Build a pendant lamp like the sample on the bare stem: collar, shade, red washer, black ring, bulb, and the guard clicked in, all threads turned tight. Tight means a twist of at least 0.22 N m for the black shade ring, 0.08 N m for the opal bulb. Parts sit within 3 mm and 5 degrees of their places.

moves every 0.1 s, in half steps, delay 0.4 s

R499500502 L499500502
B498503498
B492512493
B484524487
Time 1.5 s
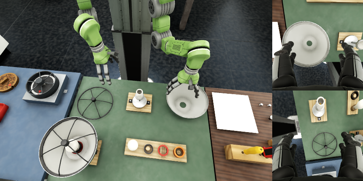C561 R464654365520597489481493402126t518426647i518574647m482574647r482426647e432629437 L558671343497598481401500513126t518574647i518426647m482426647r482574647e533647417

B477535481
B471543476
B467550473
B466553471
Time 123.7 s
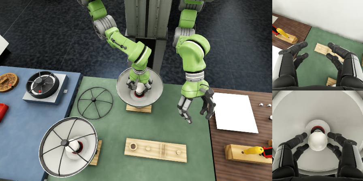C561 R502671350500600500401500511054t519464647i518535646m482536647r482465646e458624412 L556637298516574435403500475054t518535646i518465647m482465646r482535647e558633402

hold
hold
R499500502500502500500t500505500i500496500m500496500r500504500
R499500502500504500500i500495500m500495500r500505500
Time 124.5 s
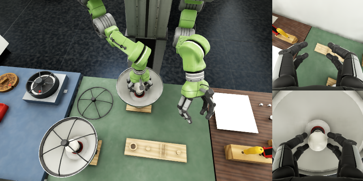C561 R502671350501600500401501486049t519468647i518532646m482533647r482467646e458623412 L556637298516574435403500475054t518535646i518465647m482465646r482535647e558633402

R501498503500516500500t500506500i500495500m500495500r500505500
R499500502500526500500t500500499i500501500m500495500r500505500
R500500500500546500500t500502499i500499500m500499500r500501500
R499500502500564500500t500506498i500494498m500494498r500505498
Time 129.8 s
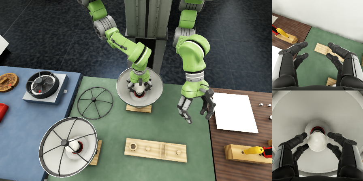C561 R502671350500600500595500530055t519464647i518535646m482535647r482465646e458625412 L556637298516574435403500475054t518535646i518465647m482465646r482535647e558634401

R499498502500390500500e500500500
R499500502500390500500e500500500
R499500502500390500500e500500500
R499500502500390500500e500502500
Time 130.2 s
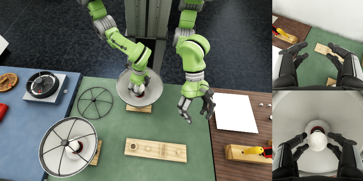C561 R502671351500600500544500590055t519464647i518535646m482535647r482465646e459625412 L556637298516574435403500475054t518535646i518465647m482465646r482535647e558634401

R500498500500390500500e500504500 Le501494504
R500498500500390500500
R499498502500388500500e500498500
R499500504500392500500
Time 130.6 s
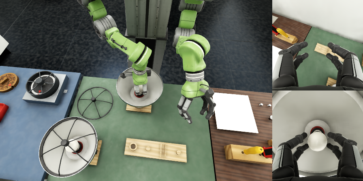C561 R502671351500600500466500594055t519464647i518535646m482535647r482465646e459625412 L556637298516574435403500475054t518535646i518465647m482465646r482535647e558634401

R499500502500406500500e500504500 Le501500498
R500500500500422500500
R499500502500444500500
R499498502500464500500
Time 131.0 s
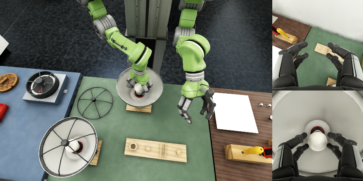C561 R502671350500600500408500540055t519464647i518535646m482535647r482465646e458625412 L556637298516574435403500475054t518535646i518465647m482465646r482535647e558633402

R499500502500482500500
hold
hold
R499498502500502500500t499503500i500497500m500497500r500503500
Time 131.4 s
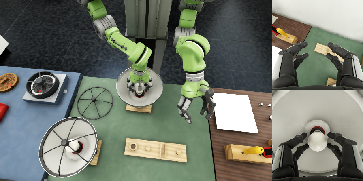C561 R502671350499600500400499490055t519464647i518535646m482535647r482465646e458624412 L556637298516574435403500475054t518535646i518465647m482465646r482535647e558633402

R499498502500504500500t499505500i500495500m500495500r500505500
R499500502500504500500t500505500m500495500
R501500503500506500500t500506500i500495500m500495500r500505500
R501498503500508500500t500506500i500495500m500495500r500505500
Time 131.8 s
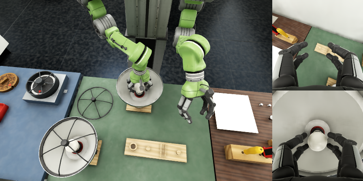C561 R502671350499600500401499486054t519465647i518535646m482535647r482465646e458624412 L556637298516574435403500475054t518535646i518465647m482465646r482535647e558633402

R499498502500510500500t500506500i500495500m500495500r500505500
R499500502500516500500t500501500i500495500m500495500r500505500
R499500502500526500500i500500501m500498500r500505500
R499500502500546500500t500504499i500496499m500496499r500503499
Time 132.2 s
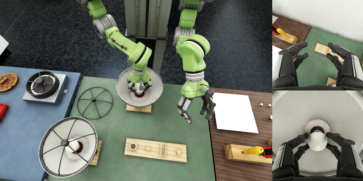C561 R502671351499600500401499490042t518471647i518529646m482529647r482471647e459624412 L556637298516574435403500475054t518535646i518465647m482465646r482535647e558633402

R497500501500564500500t500509498i500491498m500491498r500508498
R498500499500584500500i500489497
R500500500500600500500t500509497i500489497m500490497r500510497
R499500502500608500500t500510497i500489497m500490497r500511497
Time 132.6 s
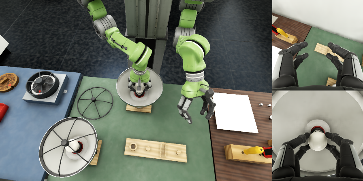C561 R502671351500600500401499511040t518472647i518528647m482527647r482474647e459625412 L556637298516574435403500475054t518535646i518465647m482465646r482535647e558633402

R497500501500610500500i500487496m500488496r500512496e501514498 Le500498500
R497500501500610500500e500506500 Le500496500
R499500502500610500500e500502500 Le499496502
R499500502500610500500m500489497
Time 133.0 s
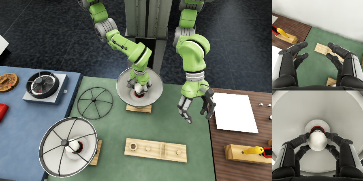C561 R502671351500600501430500571036t519474647i518526646m482525646r482475646e459630411 L556637298516574435403500475054t518535646i518465647m482465646r482535647e558633402

R499498504500610500500e500500500
R499500504502610501500e499494502 Le500500500
R499500504502608501500
R499498504500610500500e500504500
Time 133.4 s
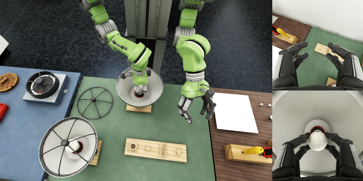C561 R502672350501600500504500600035t519474647i518525646m482524646r482475646e459631411 L556637298516574435403500475054t518535646i518465647m482465646r482535647e558633402

R499498504500610500500e499498504
R499500504500610500500e499498502
R499500504500610500500e499500502
R499498504501610498500e499500502
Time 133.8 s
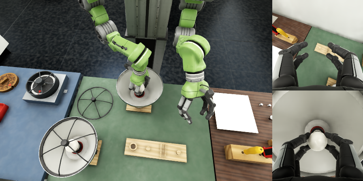C561 R502672350500600500574500567035t519474646i518525646m482524646r482475646e459632411 L556637298516575435403500475054t518535646i518465647m482465646r482535647e558633402

R501498504501610498500e499500502
R501498504500610500500
R501498504500608500500e501506498
R501498504501610498500e500500500
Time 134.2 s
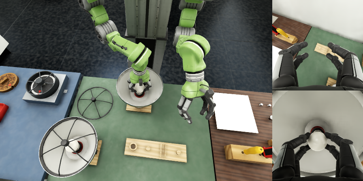C561 R502672350501600500600499493035t519475646i518525646m482524646r482475646e459631411 L556637298516574435403500475054t518535646i518465647m482465646r482535647e558632402

R501498504501608498500e499498502
R501498503500594500500e500500500
R501498503500576500500
R501498503500556500500
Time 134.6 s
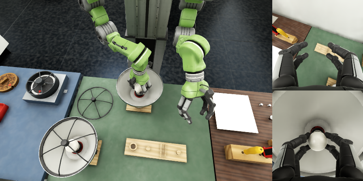C561 R502672350501600499564499423035t519475646i518525646m482524646r482475646e459632411 L556637298516574435403500475054t518535646i518465647m482465646r482535647e558632402

R501498503500536500500
R501498503500518500500t499508498i501489497m501491498r501509498
Rt499507498i501491497m501493498r501508498
Rt499508498i501489497m501491498r501510498
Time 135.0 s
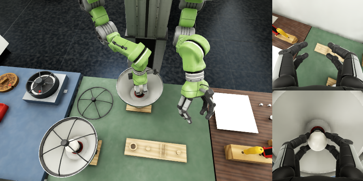C561 R502672350500600499512499401035t519475646i518526646m482524646r482475646e460633411 L556637298516574435403500475054t518535646i518465647m482465646r482535647e558632402

Rt500507498i501491497m501492498r501508498
Rt500505499i501493499m501494499r501506499
R501498503500498500500t500502500i500498500m500498500r500502500
R501498503500496500500t500499500i500501500m500501500r500499500
R501500503500494500500t500499500m500501500r500499500
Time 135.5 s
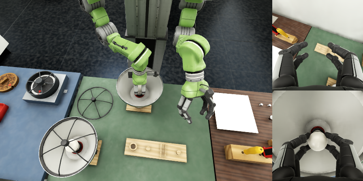C561 R502672350500600500504500400035t519475646i518526646m482525646r482475646e460634410 L556637298516574435403500475054t518535646i518465647m482465646r482535647e558632402

R501500503500490500500t500498500i500502500m500502500r500498500
R501500503500482500500t500497500i500502500m500502500r500498500
R499498502500472500500t500494500i500506500m500506500r500494500
R499498502500454500500t500492500i500508500m500509500r500492500
R499498502500436500500i500506500m500510500
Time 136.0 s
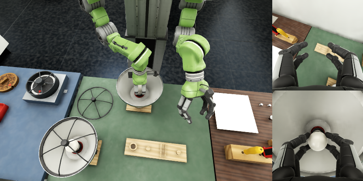C561 R502672350500600500507500400038t519473647i518528647m482527647r482474646e460634410 L556637298516574435403500475054t518535646i518465647m482465646r482535647e558632402

R499500502500416500500m500505500
R500500500500400500500m500501500
R499500502500392500500
R499498502500390500500
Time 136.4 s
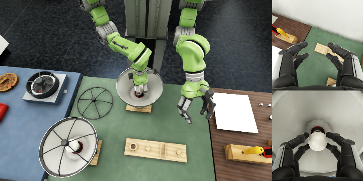C561 R502672351500600500533500406051t519466647i518533647m482533647r482468646e459632411 L556637298516574435403500475054t518535646i518465647m482465646r482535647e558632402

R499498502500390500500m500499500r500499500
R499498502500390500500
R499500502498390499500
R499500502498390499500e499494502
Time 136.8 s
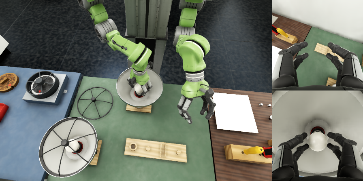C561 R502672351500600500588500452055t519464647i518535647m482536647r482465646e459628411 L556637298516574435403500475054t518535646i518465647m482465646r482535647e558632402

R499500502500390500500e500500500
R500500500500390500500e501504498
R500498500500390500500
R499498502500390500500e500498500
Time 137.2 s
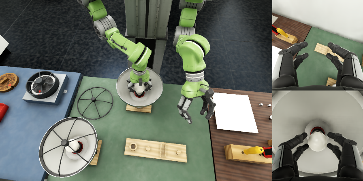C561 R502672351500600500595500530055t519464647i518535647m482536647r482465646e458625412 L556637298516574435403500475054t518535646i518465647m482465646r482535647e558632402

R499498502500392500500e500506500 Le501500498
R499500502498390499500
R501500503498390499500e499498502 Le500496500
R501500503500390500500e500504500 Le499496502
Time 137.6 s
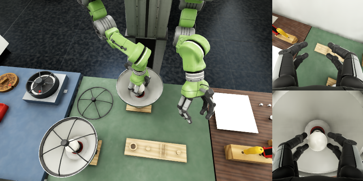C561 R502672351500600500544500590055t519464647i518535647m482536647r482465646e458625412 L556637298516574435403500475054t518535646i518465647m482465646r482535647e558633402

R500498500500390500500
R499498502500390500500
R499500502498390499500
R499500502498392499500
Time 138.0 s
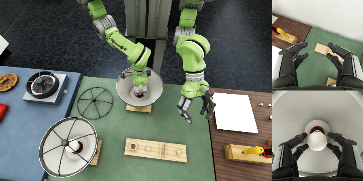C561 R502672351501600500466500594055t519464647i518535647m482536647r482465646e458626412 L556637298516574435403500475054t518535646i518465647m482465646r482535647e558632402

R499498502498406499500
R499498502500424500500
R499500502500446500500
R499500502500464500500
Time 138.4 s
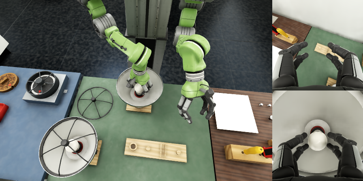C561 R502672351500600500409500541055t519464647i518535647m482536647r482465646e458622413 L556637298516574435403500475054t518535646i518465647m482465646r482535647e558632402

R499500502500482500500
hold
hold
Rt500503500i500497500m500497500r500502500e500508500
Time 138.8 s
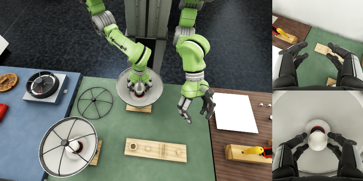C561 R502672351500600500400500491055t519464647i518535647m482536647r482465646e458620413 L556637298516574435403500475054t518535646i518465647m482465646r482535647e558632402

R500498500500502500500t500505500i500495500m500495500r500505500
R500498500500504500500t500505500m500495500
R500498500498506499500t500505500i500495500m500495500r500505500
R499500502500508500500t500506500i500495500m500494500r500505500
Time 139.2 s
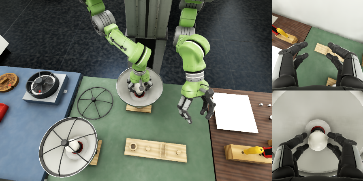C561 R502672351500600500401500487055t519464647i518535647m482536647r482465646e458620413 L556637298516574435403500475054t518535646i518465647m482465646r482535647e558633402

R499500502500510500500t500506500i500495500r500505500
R499500502500516500500t500506500i500499500m500494500r500505500
R499500502500526500500t500501500m500494500r500505500
R499500502500546500500t500504499i500495499m500495499r500504499
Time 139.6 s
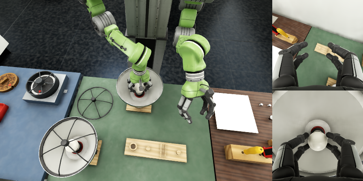C561 R502672350501600500401500490044t519470647i518530647m482531647r482470646e458621413 L556637298516574435403500475054t518535646i518465647m482465646r482535647e558633402

R499500502500564500500t500507497i500489497m500491497r500508498
R499500502500582500500t499510497i500485496m500487496r500511497
R500500500500596500500t499511497i500485496m500487496r500512497
R502500501500602500500i500487497
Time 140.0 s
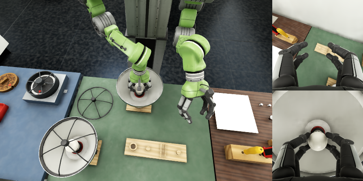C561 R502672350500600500400500506040t519473647i518529647m482527647r482473647e458622413 L556637298516574435403500475054t518535646i518465647m482465646r482535647e558633402

R500498500500604500500
R500498500500604500500m500487496r500511497
R500500500500604500500
R500500500500604500500
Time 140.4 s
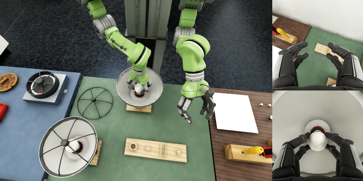C561 R502672350501600500422501563035t519475647i518526646m482526647r482475646e458626412 L556637298516574435403500475054t518535646i518465647m482465646r482535647e558633402

R500498500500604500500
R500498500500604500500e501506498
R500500500500604500500e500496500
R499500502500602500500e500494500
